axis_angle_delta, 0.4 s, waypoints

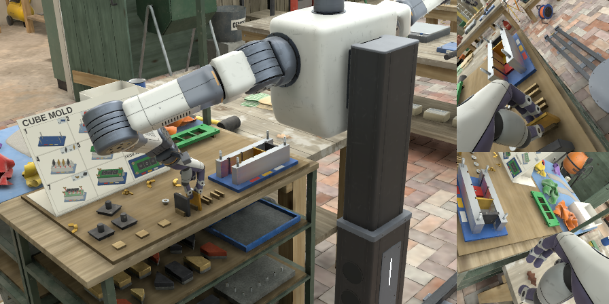R 396 -378 202, 0 0 -100, 74 67 0, 36, tips 15 21 124, 24 72 125, 6 73 125, -10 40 66, -21 39 60. L 367 196 60, 0 0 -100, -3 100 0, 3, tips 15 -35 125, 25 -53 126, 6 -54 126, -10 -40 66, -22 -39 60. Base. Camera -837 1092 861, 69 -59 -41, -67 -75 -4

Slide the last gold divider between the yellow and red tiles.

right position: 0.0 0.0 0.0; gripper: 3.6; thumb: 0.0 -0.1 0.0; index: 0.0 0.0 0.0; middle: 0.0 0.0 0.0; ring: 0.0 0.0 0.0; little: 0.0 0.0 0.0
left position: 0.0 0.0 1.0; rotation: 0.12 0.03 -0.99 0.5; gripper: 0.0; thumb: 0.1 -1.1 -0.4; index: -0.2 0.5 -0.2; middle: 0.0 0.4 -0.3; ring: 0.0 0.0 -0.4; little: 0.1 0.0 -0.4
base: 0.0 0.1 0.0
